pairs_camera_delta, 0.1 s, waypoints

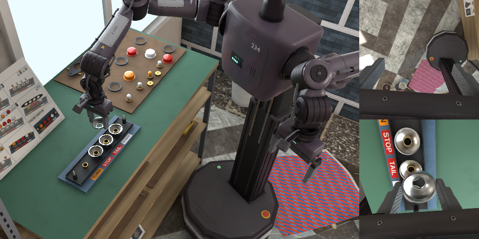R -303 11 1481, -5 67 74, -88 -38 29, 54. L 294 116 1055, -5 67 74, -61 -61 51, 110. Base. Camera 1247, 5 -68 -74

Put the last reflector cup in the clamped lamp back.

R: position x=+7 y=+14 z=-15 rotation rx=+0.0 ry=+0.2 rz=-0.1 grip=-6 | L: position x=+0 y=-1 z=+0 rotation rx=-0.1 ry=+0.0 rz=+0.0 | base forward=+0 left=+0 turn_left=+0.0
